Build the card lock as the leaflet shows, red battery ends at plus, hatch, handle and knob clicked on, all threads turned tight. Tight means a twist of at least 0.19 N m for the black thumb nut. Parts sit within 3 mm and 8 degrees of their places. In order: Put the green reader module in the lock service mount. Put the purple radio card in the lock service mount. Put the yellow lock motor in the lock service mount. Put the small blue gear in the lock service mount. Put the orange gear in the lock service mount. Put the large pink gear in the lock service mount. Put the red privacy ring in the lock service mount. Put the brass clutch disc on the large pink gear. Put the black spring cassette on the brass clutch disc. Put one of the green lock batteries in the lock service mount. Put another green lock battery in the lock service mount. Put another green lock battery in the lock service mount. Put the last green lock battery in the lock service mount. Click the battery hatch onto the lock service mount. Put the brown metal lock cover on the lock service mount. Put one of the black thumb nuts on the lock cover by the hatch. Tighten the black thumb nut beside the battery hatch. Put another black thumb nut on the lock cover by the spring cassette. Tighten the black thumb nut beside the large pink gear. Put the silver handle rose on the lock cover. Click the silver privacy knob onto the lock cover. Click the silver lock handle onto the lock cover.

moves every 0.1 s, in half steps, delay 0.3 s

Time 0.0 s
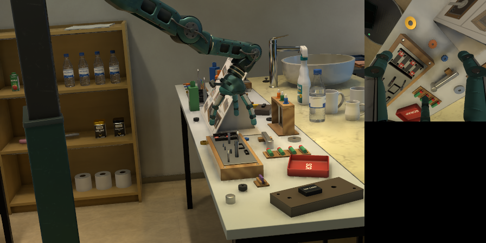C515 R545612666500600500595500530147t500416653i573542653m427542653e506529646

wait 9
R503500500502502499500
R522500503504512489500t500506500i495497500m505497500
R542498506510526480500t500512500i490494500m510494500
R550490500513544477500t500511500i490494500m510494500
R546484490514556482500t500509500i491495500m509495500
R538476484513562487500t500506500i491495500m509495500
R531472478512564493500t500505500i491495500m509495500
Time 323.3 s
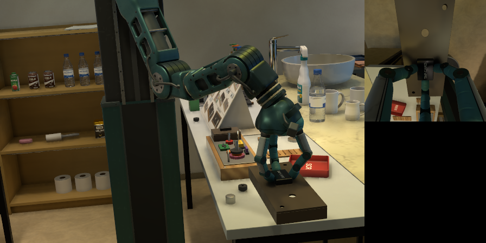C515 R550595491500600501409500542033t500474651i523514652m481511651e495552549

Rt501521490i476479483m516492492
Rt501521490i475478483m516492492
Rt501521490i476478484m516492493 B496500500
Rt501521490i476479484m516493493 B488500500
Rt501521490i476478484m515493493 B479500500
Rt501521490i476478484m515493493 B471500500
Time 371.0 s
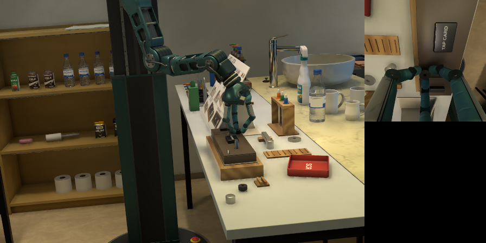C515 R545615642499600501411499545021t500481652i516509653m483510653e480558693

R499498498502390499500i502501499
R500498497502384499500t500499500
R502498499502384499500i502501500
R503500498502384499500t500499500i502501501
R502500499502384499500i502501501
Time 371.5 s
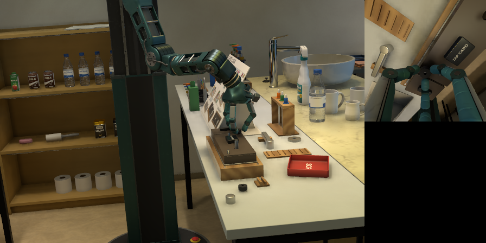C515 R545614643499600500402499479028t500477652i519511651m480512652e482556688

R502500499502384499500t500500501i500500501m501499500
R500498500502384499500t500503500i497498500m504498500
R500498500501386502500t500504500i496498500
R501502502501408502500t500505500i496498500m504498500
R501504502501436502500t500502500i496498500m504498500
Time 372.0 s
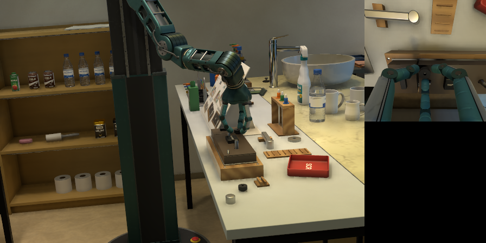C515 R545614643500600500467500406030t500477652i520512652m480512652e493545674

R498504501500468500500i499499500m501499500
R500502500500488500500t500506497i492495495m509495495
Rt500512494i485491491m516491491
Rt500515492i481489488m520489488
hold
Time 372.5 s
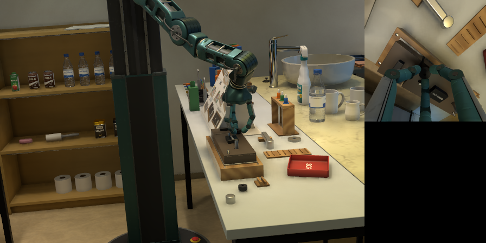C515 R545615643499600500526500403022t500480652i517510653m483510653e505532667

R500500500500514500500i482490490
R500500500500532500500
R499500498499562498500i482490489
R499500498499592498500
R500500500499610498500t500516492i480489488m521488487
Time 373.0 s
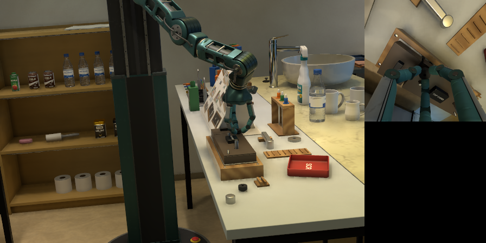C515 R545615643499600500520501402019t500482651i515509651m484509652e506532667

R500500500500616500500
R498500501500618500500
R498500501498616501500
R500500500498616501500
R501500502497616500500
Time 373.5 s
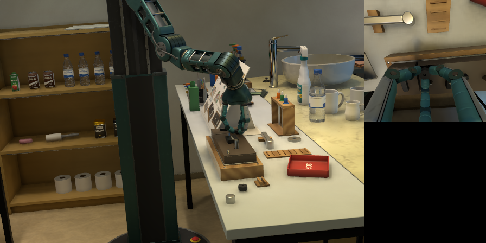C515 R545615642499600500440500420018t500482651i515509651m485509652e492546675

R500500503497616500500
R501500502499614498500t500514494i483490490m518489489
R501500502499592498500t500506497i493496496m508495496
R503498500497562500500t500499500i500500499m499500500
R503496500498520501500t500499500i501500500
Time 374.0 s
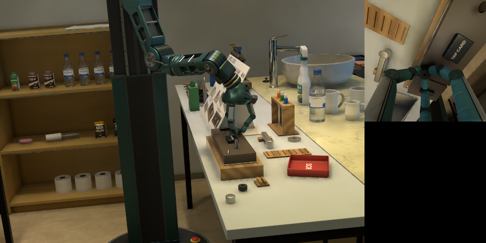C515 R545615643499600501401499510018t500482651i515509651m485509652e481556689

R503494500500482500500t500498500i501500500m499501500
R500496500501440502500t500498500i501500500m498501500
R499498498501408502500t500497500m498501500
R499500498501388502500t500499500i501500499
R502500499502384499500t500499500i502501500m498501500
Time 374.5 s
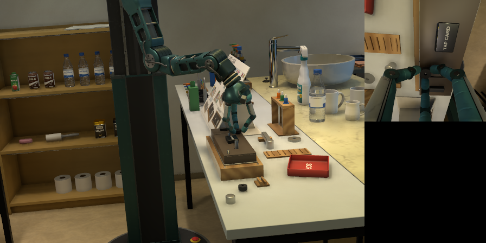C515 R545614643500600500406500535024t500480651i518510652m482510652e479558693

R502500499502384499500t500498500i503502500m498501500
R500500497502384499500t500498501i502501501m498501500
R500500500502384499500t500498501i502501501
R500498500502384499500t500500501i500500501m501499501
R500498500501384502500t500505500i496498500m504498500
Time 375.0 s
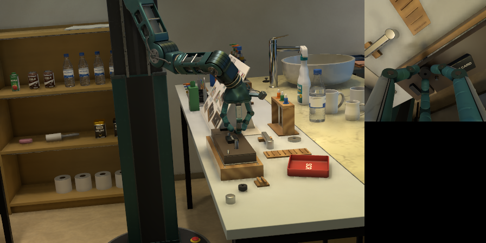C515 R545614643499600500418499442029t500477652i520512652m480512652e485552682

R502498499501386502500
R501502502503408500500t500505500i495497500m505497500
R501506502502438499500t500500499i496498500m504497500
R500506500500480500500t500502499i498499499m502499499
R500502500500518500500t500509496i490495495m511494494
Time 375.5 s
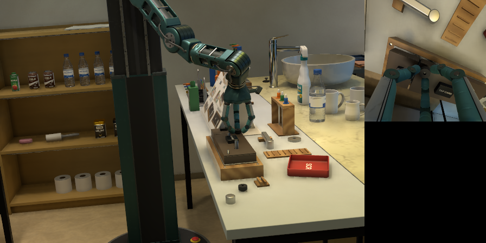C515 R545614642499600500505500400024t500479653i518510652m482510652e500538670

R498502501500560500500t500516493i483490489m519489488
R500502500498592501500t500518491i479488487m523487485
R498500501498612501500m522487486
R498500501499616498500i481489488
R498500501499616498500m521487487
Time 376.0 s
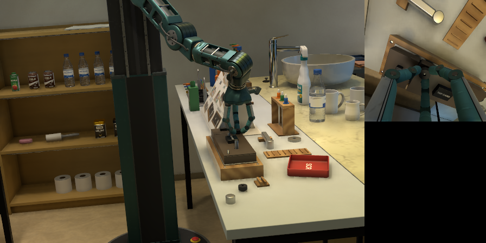C515 R545615642499600500496500400019t500481652i515508651m484509652e502536669

R501498502500616500500
R501498502500616500500
R501500502497616500500
R501500502497616500500
R501498502497614500500t500515493i484490490m518489489
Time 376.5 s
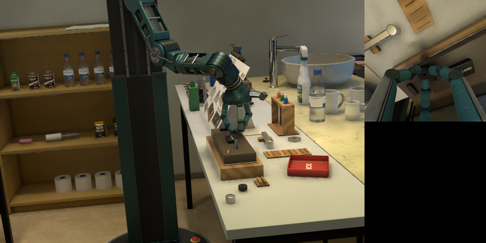C515 R545615642499600501413499451018t500482652i514508651m485509652e487551680

R503498500497592500500t500506497i493496496m508495496
R503498500498562501500t500499500i501500500m499500500
R503496500498520501500
R503494500498482501500t500498500i501500500m499501500
R502494499498440501500t500498500i501500500m499501500
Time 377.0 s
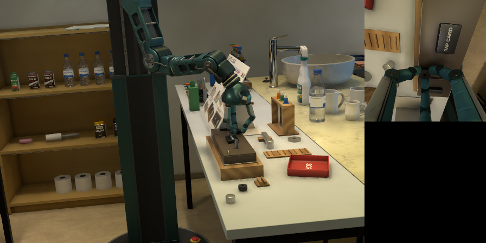C515 R545615643500600501408499539019t500481652i515509651m484509652e479558692

R500498497501408502500t500497500i501501499m497502500
R499500498503390500500t500498500
R502500499502384499500
R502500499502384499500t500499500i502501500
R502500499502384499500i503501501m499501500
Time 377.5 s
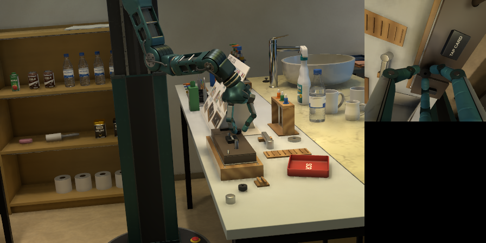C515 R545614643499600500400499500026t500478652i518510652m481511652e480557690

R500500500502384499500t500499500
R500498500502384499500t500500501i501500501m501499500
R500498500500384500500t500504500i497498500m504498500
R502498499501386502500t500504500i496498500
R501502502503406500500t500505500i496498500m504498500
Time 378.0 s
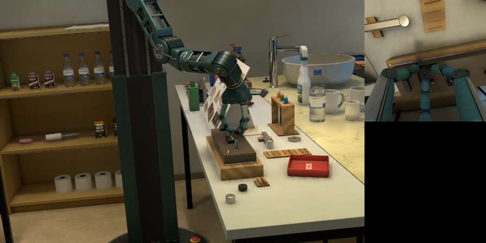C515 R545614643499600500448500414031t500476652i520512652m479512652e490548677

R501504502503436500500t500499500i496498500m504498500
R498506501500466500500t500499500i496498500m501500500
Rt500505498i494497497m507496496
Rt500513495i488493493m514492492
Ri487493492m514492492
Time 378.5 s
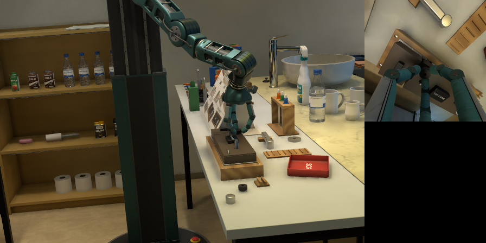C515 R545615643499600501524501403023t500479652i516509652m483510653e505533667

R500500500500502500500t500513494i485491491m516491491
R500500500500514500500t500514494i483490490m518490490
R500500500500532500500t500514493
R500500500500562500500
R500500500500592500500
R500500500497612500500
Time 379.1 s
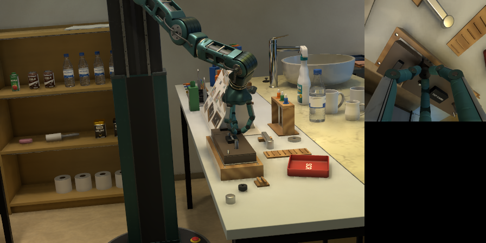C515 R545615643499600500523500403019t500481652i515508651m484509652e505532667

R500500500497616500500t500515493i483490490m519489489
R501500502499616498500t500517491i480489488m522488487
R501500502500616500500t500519490i478488486m524487485
R501500502500616500500t500520489i477487484m525486483
R501500502498616501500m525486484
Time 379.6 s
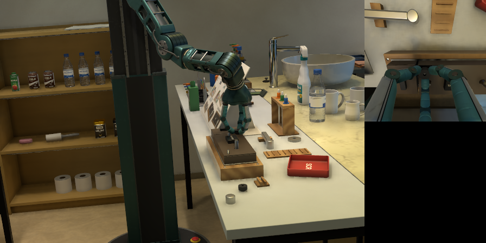C515 R545615642499600500448499415018t500481652i514508651m484509652e492546675

R501498502497616500500m525486484
R501498502497612500500t500517492i480489488m521488487
R503498500497592500500t500507497i491495496m509495496
R503498500497562500500t500499500i499500500m499500500
R503496498498520501500t500499500i501500500
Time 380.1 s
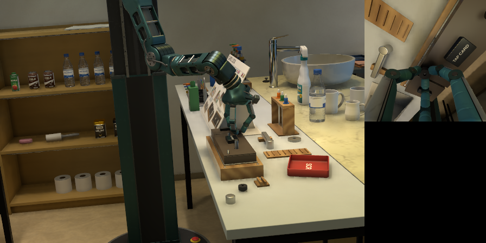C515 R545615643499600501400499500018t500482651i514508651m485509651e481556689

R502494499498482501500t500498499i501500499m499501499
R502496499500440503500t500498500i501501499m499501500
R500498500501408502500t500497500i501501499m498501499
R500500497503390500500m498501500
R499500498502384499500t500499500
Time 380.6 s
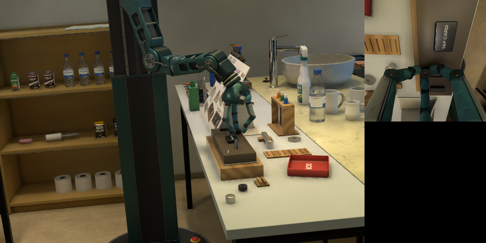C515 R545615643500600500408500539023t500480652i517510652m482510652e479558693

R502500499502382499500t500499500i502501500m498501500
R502500499502384499500i502501501m498501501
R502498499502384499500t500498501i502501501
R500500500502384499500t500500501i500500501m500500501
R500500500500384500500t500504500i497498500m504498500
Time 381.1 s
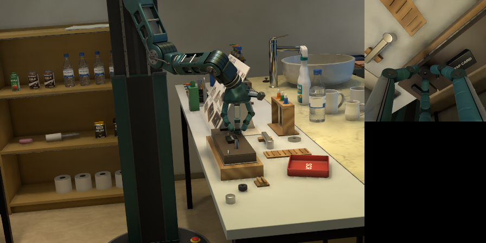C515 R545615643499600500413499451028t500477652i519511651m480511652e485552682

R500500500501386502500t500505500i496498500m505497500
R501500502501408502500t500505500i496498500m505497500
R501502502503438500500t500499500i496498500m505497500
R500506500502480499500t500503499i498499499m504498498
R500504500500518500500t500510495i488493493m514492492
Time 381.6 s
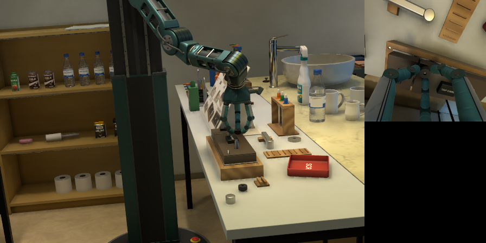C515 R545615643499600500497500400025t500479652i518510652m482510653e500538670

R500502500498560501500t500519491i479488486m523487485
R500502500497594500500t500520490i477487485m525486484
R500500500499612498500t500514493i483490490m518490489
R500500500499616498500t500514493i482490490m519489489
R502500499500616500500t500516492i479488488m522488487
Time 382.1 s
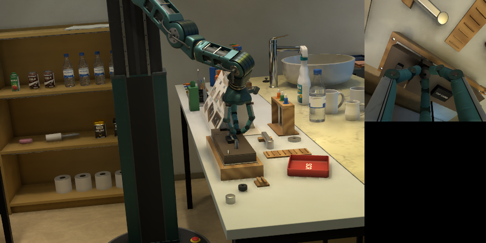C515 R545615643499600500505500400019t500481652i515509651m484509652e502536668

R502500499499616498500t500518490i477487485m524486484
R500500500497616500500t500519490i476486484m525486483
R500500500497616500500m525486483
R500500500500616500500t500517491i478488486m523487486
R500500500499614498500t500519490i476486484m525486484
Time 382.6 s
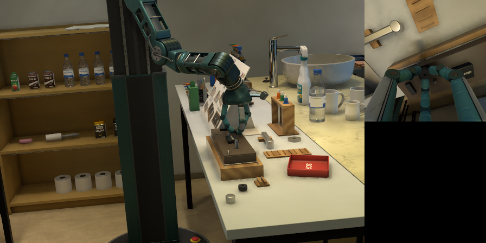C515 R545615643499600501418499442018t500482651i515509651m484509652e487551680

R502498499499592498500t500518491i477487485m524487485
R502498499499560498500t500513494i483490490m518491490
R502498499500532500500t500514493i481490489m519490489
Rt500516492i479488487m522489487
Rt500518491i476487485m524487485
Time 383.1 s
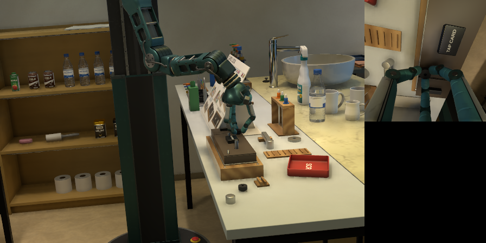C515 R545615643499600500406499534018t500482651i515509651m485509652e479558692

Rt500519490i475486483m525487484
Rt500516492i478488487m522489487
R502498499500502500500t500507497i490495495m510495495
Rt500499500i501500500m499500500
R500496500500490500500t500499500
R500494500500472500500t500498500i501501500m499501500
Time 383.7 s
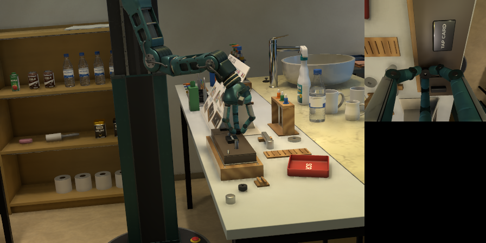C515 R545615643499600500412499547018t500482651i515509652m485509652e479558693

R499496498500438500500t500498500m499501500
R497498500501408502500t500497500i502501500m498501500
R497500500503388500500i502501499m498501499
R502500499502384499500
R502500499502384499500t500499500i502501500m498501500
